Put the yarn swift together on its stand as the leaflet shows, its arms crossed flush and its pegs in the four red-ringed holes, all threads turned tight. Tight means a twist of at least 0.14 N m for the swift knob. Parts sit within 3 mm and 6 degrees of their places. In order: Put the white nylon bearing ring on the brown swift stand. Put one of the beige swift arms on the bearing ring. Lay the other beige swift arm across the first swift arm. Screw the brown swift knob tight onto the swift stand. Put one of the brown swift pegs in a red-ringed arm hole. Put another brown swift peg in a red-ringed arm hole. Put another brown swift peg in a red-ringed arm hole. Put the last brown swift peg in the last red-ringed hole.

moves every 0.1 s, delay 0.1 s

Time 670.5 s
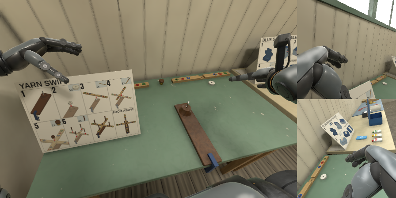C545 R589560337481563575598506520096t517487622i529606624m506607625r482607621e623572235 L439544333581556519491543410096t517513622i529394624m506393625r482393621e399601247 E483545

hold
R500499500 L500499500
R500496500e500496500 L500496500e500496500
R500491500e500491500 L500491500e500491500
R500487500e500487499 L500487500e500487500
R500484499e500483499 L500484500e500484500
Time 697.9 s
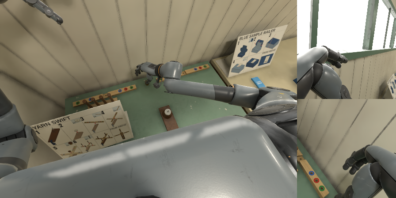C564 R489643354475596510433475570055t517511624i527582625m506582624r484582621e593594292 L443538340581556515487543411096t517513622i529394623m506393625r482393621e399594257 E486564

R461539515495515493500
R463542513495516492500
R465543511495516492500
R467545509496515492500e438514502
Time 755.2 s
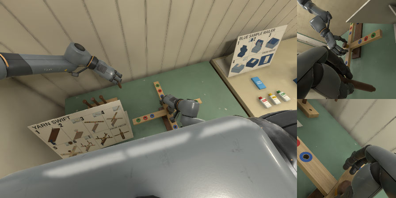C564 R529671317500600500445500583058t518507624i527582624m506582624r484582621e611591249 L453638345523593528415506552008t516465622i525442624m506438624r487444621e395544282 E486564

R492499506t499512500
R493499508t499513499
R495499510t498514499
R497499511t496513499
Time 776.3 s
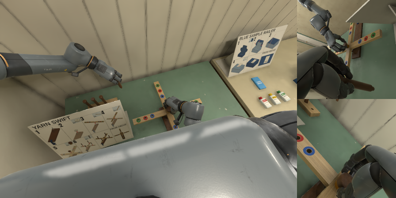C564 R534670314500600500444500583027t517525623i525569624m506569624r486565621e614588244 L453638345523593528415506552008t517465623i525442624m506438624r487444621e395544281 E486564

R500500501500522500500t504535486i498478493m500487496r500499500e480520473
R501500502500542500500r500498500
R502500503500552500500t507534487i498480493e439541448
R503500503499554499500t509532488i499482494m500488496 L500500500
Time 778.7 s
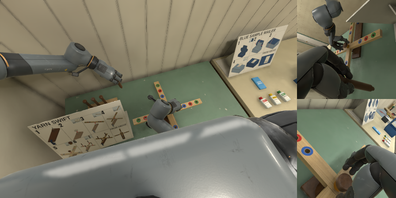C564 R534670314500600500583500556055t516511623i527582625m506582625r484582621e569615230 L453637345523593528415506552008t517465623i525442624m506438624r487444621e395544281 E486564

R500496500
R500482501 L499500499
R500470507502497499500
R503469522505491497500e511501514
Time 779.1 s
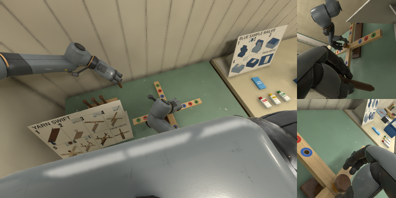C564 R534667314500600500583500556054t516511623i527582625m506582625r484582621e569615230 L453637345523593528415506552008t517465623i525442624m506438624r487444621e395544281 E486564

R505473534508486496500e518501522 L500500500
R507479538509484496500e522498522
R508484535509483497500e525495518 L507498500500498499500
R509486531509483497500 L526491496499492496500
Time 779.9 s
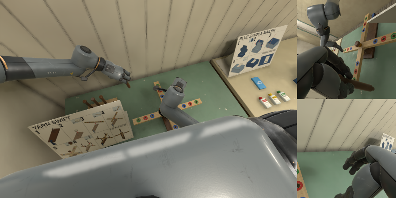C564 R540649342503597524548477585054t516511623i527582625m506582625r484582621e590609243 L471633341527591532408514536008t517465623i525442624m506438624r487444621e392545278 E486564

R511491523507481499500e532479508 L547495471499490494500
R512491522506481499500e532477508 L546497469499492495500
R513492519506481499500e530475507 L545498467500494497500
R513492518505481500500 L544500464500496498500
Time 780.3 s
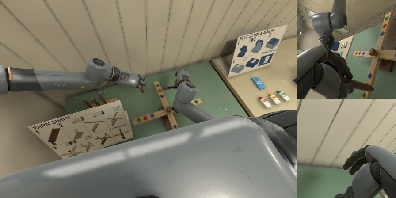C564 R545644352496594533522468592054t516511623i527582625m506582625r484582621e603600247 L491631328529589535405522523007t517464623i525442624m506438624r487444621e392549278 E486564

R514493517505481499500 L543501463499497499500t503478490i499510496m500512494
R514492517504481499500 L542503463t503482493i500508497m500511495
R514493517503481499500 L540504463499499500500
R515493516502481498500 L540505462499499501500t502484494i500507498m500510495
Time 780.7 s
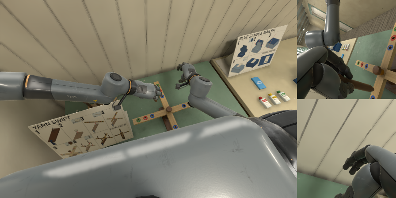C564 R550641360488592537495463593054t516511623i527582625m506582625r484582621e613588252 L509632313528589535405523519008t517465623i525442624m506439624r487444621e399554284 E486564

R516494514501481497500 L539506462499500502500t502481493i500508497m500511495
R517493513501481496500 L539507460498503503500t503478491i499510496m500512495
R515494511500484496500 L538509460498505504500t503474488i499513495m500513494
R509496506500491498500 L537511461498507506500t503473488
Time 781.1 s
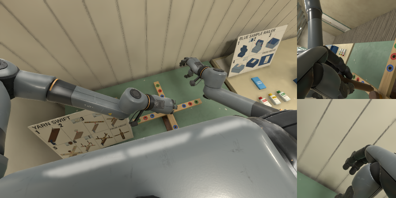C564 R557638366483592534468462587054t516511623i527582625m506582625r484582621e621575259 L526634297526591532404520520008t517465623i525442624m506439623r487444621e413558293 E486564

L535513462497510507500
L530516466497512508500
L526518471497513509500
L518519480498512508500
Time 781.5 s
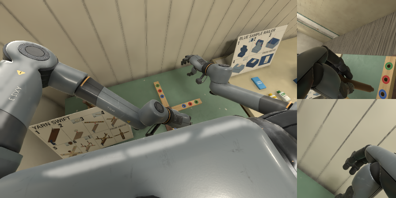C564 R558637367482593533463462585054t516511623i527582625m506582625r484582621e621573260 L541641281520595525407510534007t517464622i525442624m506439623r487444621e437554301 E486564

L511516488498510506500t504475489i499512496
L504509495
hold
L499500499500500500500t503479492i500509497m500511495
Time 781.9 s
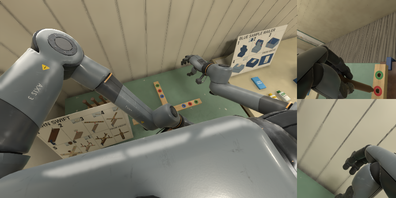C564 R558637367482593533463462585054t516511623i527582625m506582625r484582621e621573260 L545647276515597521410504544007t517464622i524442624m506439623r487444621e446552301 E486564

Lt502485495i500505498m500510496
R500500500 L500499500
L500501501499500500500t502486495m500509496
L497506501497500500500t502485495
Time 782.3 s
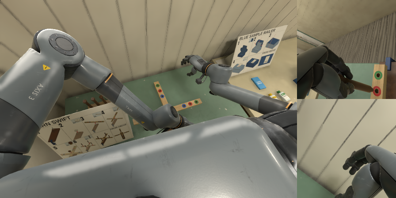C564 R558637367482593533463462585054t516511623i527582625m506582625r484582621e621573260 L545647276515597521411504544008t517465623i525442624m506439624r487444621e447551301 E486564

L495509501495500501500t502484494i500506498m500510496
L497508501t502483493i500507497m500510495
L500505501
L501504500t502482493i500508497
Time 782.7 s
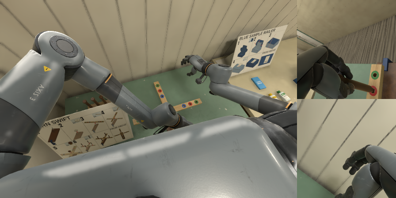C564 R558637367482593533463462585054t516511623i527582625m506582625r484582621e621573260 L544650277514598516411506544008t517465623i525442624m506439623r487444621e447553301 E486564

L502503500t502480492m500511495
L501503500t502479492i500509497
L500503500
L499503500
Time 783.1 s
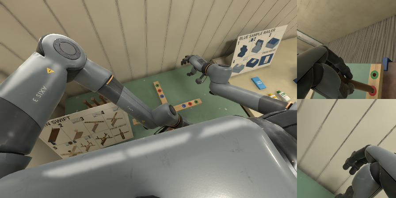C564 R558637367482593533463462585054t516511623i527582625m506582625r484582621e621573260 L544651277514598516411506544008t517465622i525442624m506439623r487444621e447554301 E486564

L499502500
L499501500t502480492
hold
hold
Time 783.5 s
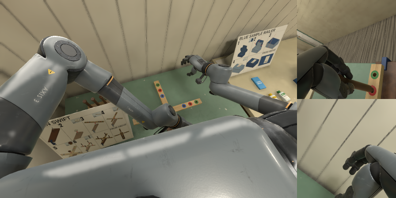C564 R558637367482593533463462585054t516511623i527582625m506582625r484582621e621573260 L544652277514598516411506544008t517465622i525442624m506439623r487444621e447555301 E486564

hold
hold
hold
L500504500
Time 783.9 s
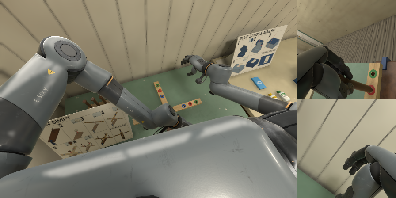C564 R558637367482593533463462585054t516511623i527582625m506582625r484582621e621573260 L544652277514598516411506544008t517465622i525442624m506439623r487444621e447555301 E486564

L500508500
L500506499
hold
hold
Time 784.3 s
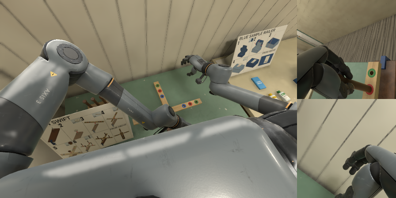C564 R558637367482593533463462585054t516511623i527582625m506582625r484582621e621573260 L544654277514598516411506544008t517465622i525442624m506439623r487444621e447557300 E486564

L500500500t502485495i500506498m500508497
Lt500495498i500502499m500503499
Lt500501500i500499500m500499500r500499500
Lt500501500i500499500r500498500
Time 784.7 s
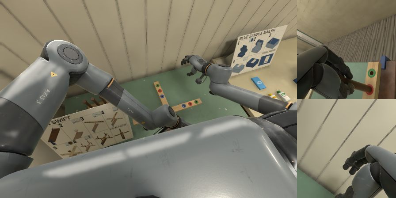C564 R558637367482593533463462585054t516511623i527582625m506582625r484582621e621573260 L544654277514598516411506544010t517466623i525442624m506438624r487444621e447557300 E486564

Lt500501500i500498500m500499500r500497500
Lt500502500i500498500m500498500r500497500
Lt500506500i501493500m500494500r499493500
Lt500513500i501488500m500488500r499486500
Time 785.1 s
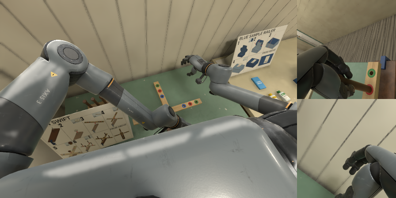C564 R558637367482593533463462585054t516511623i527582625m506582625r484582621e621573260 L544654277514598516411506544017t516470623i525438624m506434624r486439621e447557300 E486564

Lt500511501i501489501m500491501
R497500499500499499500t501504500i500497500m500497500r500497500 L499498500m500496501r499491500
R481502498500493496500t501506500i499492500m500495500r501492500 L499486499
R465504496501486493500i500495500m500495500r500495500 L498473498i500499500
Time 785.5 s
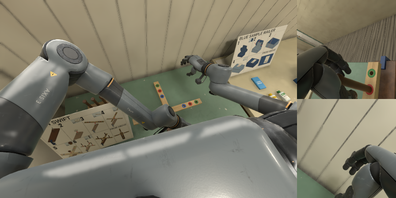C564 R555638366483593532459463583048t517514623i526579625m506579625r485579621e621573262 L544652277514598516411506544038t516480624i526427625m506426625r485426621e446555301 E486564

R457505494502483491500t500504500i500495500m500495500r500495500 L498467499
R456506492503483492500t500503500i500496500m500495500r500496500 L496467501501500498500
R455505490504482493500t500503500 L489468509505498493500
R454504488504481494500t500504500 L480471518508497489500
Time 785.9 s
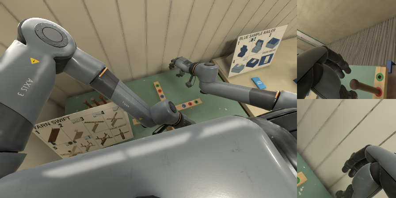C564 R536641363486594532435466568038t517519623i526573625m506573625r485573621e618572274 L542638278518596519410508543038t516481624i526426625m506426625r485425621e439546302 E486564

R453504488504481495500t500506499i500497499m500498499e489500529 L468478525508497487500
R452505488504482495500t500501500i500499500m500499500e487502529 L458484528507498488500
R452505487505482496500t500503500i500498500m500498500e485504528 L453486527506498490500
R453504486505481497500t501509499i500495500m500497500 L453486524504499492500
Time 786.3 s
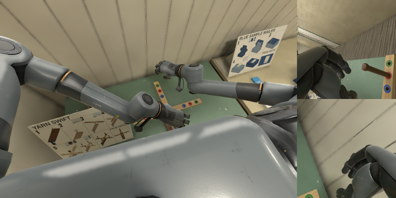C564 R516643358484592535417468546032t517522623i526571624m506571625r485572621e613573286 L527629289533589531411519542038t516481624i526426625m506426625r485425621e411551292 E486564

R454504485504481498500t500499500i500501500m500501500 L453484521502500494500
R454504485504481498500 L453483519500501496500
R452504485504481499500t499495501 L452481517499501497500
R451505485504481499500 L451480516499501497500
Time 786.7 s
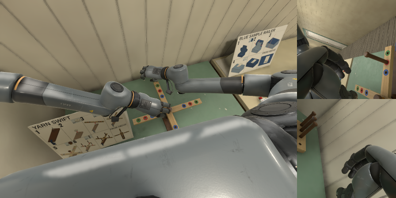C564 R495645352477591535407469518033t517522623i526571624m506572625r485572621e603575299 L506621297540586532413524542038t516481624i526426625m506426625r485425621e391545277 E486564

R450505484504481499500 L451480515498502498500
R450505483504481499500 L451479515497502499500
R450505483503481499500 L451477514496503500500
R451504483502481499500 L452477513495504502500
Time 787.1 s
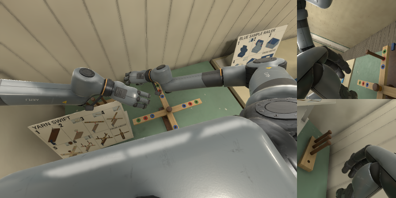C564 R473647345469589533405471489034t517522624i526572624m506572625r485572621e588575311 L485612303543586528415528544038t516481624i526426625m506426625r485425621e382533262 E486564

R450504483502481500500 L452476512494504503500
R449505482501481500500 L453476512494505504500
R449505482500480500500 L456477510493505505500
R449505482499480501500 L460479508493505506500
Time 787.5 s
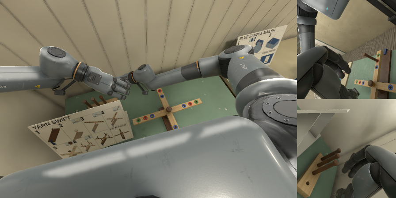C564 R451649337461589524412471462034t517522624i526572624m506572625r485572621e567574321 L466602307540590518417528548038t516481624i526426625m506426625r485425621e380523254 E486564

R453505483499482501500 L467483507494505506500
R459504485499485500500 L475487505494504505500
R467503489498488500500 L486492502
R476503491498491500500
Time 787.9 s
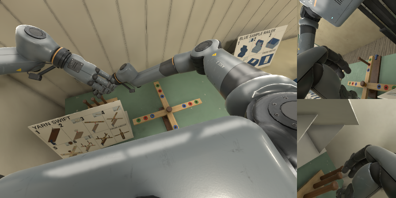C564 R433651331456589512423470443034t517522624i526572624m506572625r485572621e546573323 L455596309535593509418526550038t516481624i526426625m506426625r485425621e381519252 E486564

R487502495499495500500 L500500500
R496500498
hold
hold
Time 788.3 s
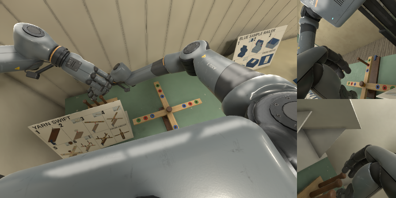C564 R429652329455589509426469440034t517522624i526572624m506572625r485572621e541573322 L455596309535593509417526550038t516481624i526426625m506426625r485425621e381519252 E486564

hold
hold
R500501500
hold
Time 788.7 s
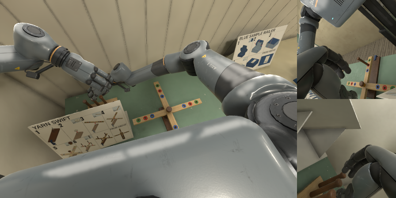C564 R429652329455589509426469440034t517522624i526572624m506572625r485572621e541574322 L455596309535593509417526550038t516481624i526426625m506426625r485425621e381519252 E486564

hold
hold
R500509506501500500500
R500518511
R499522508
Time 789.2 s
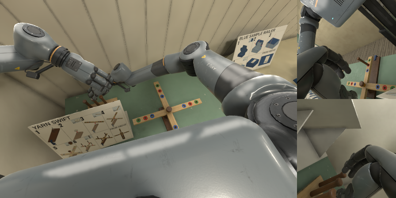C564 R429654331455589510426470440034t517522624i526572624m506572625r485572621e539576321 L455596309535593509417526550038t516481624i526426625m506426625r485425621e381519253 E486564

R498520504501500500500
R497520501
R497519501
R497519500
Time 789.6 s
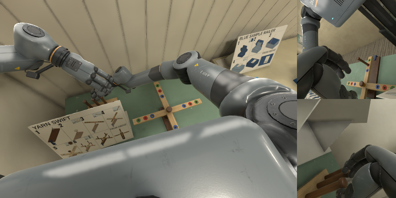C564 R428663333455589511426470440034t517522624i526572624m506572625r485572621e534582316 L455596309535593509417526550038t516481624i526426625m506426625r485425621e381519252 E486564

R497517501
R498511501
R499504500
hold
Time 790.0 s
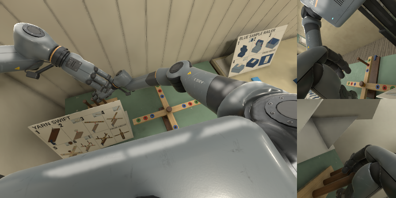C564 R427669333455589511426470440034t517522624i526572624m506572625r485572621e530586312 L455596309535593509417526550038t516481624i526426625m506426625r485425621e381519252 E486564

hold
R500500501t500503500i500498500m500497500r500497500
R499500501t500509500i499493500m500492500r501491500
R498500500t500512500i499489500m500488500r501487500
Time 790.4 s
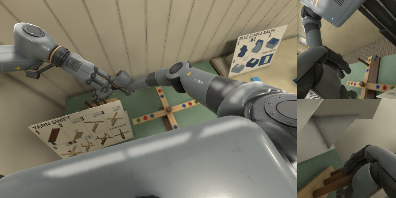C564 R427669333455589511426470440030t517524624i526571624m506570625r485571621e530586312 L455596309535593509417526550038t516481624i526426625m506426625r485425621e381519252 E486564

Rt500511500i499489500m500488500r501489500
R498500500t501504499i500498499m500498499r500495499
Rt502517494i499492497m500497498r500498499
R499500499t504529487i499485494m500494496
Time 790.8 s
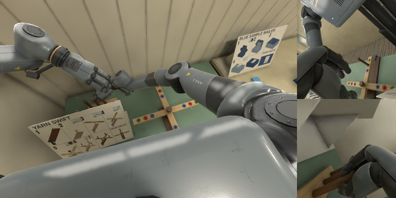C564 R426669333455589511426470440013t517532624i525563624m506561625r486559621e529586312 L455596309535593509417526550038t516481624i526426625m506426625r485425621e381519252 E486564

Rt504533484i498481492m500490495
Rt505532484i498479491m500488495r500499500
Rt506531485i498478491r500498500
hold
